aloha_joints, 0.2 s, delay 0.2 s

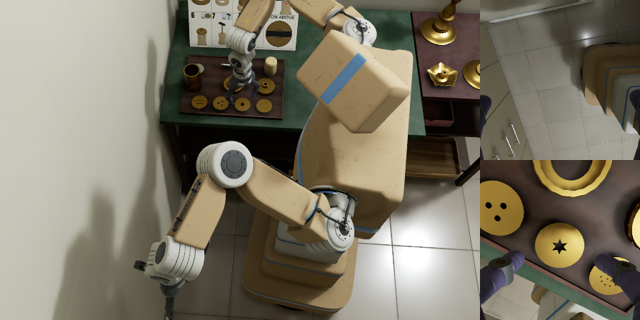R joints 99 37 -125 110 -60 -4 -58, 347 -282 61, 0 0 -100, -78 -62 0, 66, tips 0 -42 146, 0 41 146. L joints 127 -12 104 105 75 33 -93, 344 443 294, 0 0 -100, 0 -100 0, 126, tips 0 75 146, 0 -74 147. Torso joints 587. Base. Camera 141 619 1432, 10 -43 -90, -98 -22 -1
[2.218, -0.206, 1.815, 1.829, 1.303, 0.576, -1.624, 1.00, 0.000, 0.075, 0.146, 0.000, -0.074, 0.147, 1.720, 0.642, -2.174, 1.918, -1.047, -0.063, -1.016, 0.53, 0.000, -0.042, 0.146, 0.000, 0.041, 0.146, 0.587, 0.000, 0.000, 0.000]

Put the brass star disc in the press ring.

[2.217, -0.206, 1.816, 1.828, 1.303, 0.576, -1.623, 1.00, 0.000, 0.075, 0.146, 0.000, -0.074, 0.147, 1.707, 0.640, -2.178, 1.913, -1.038, -0.075, -1.019, 0.53, 0.000, -0.043, 0.146, 0.000, 0.041, 0.147, 0.587, 0.000, 0.000, 0.000]
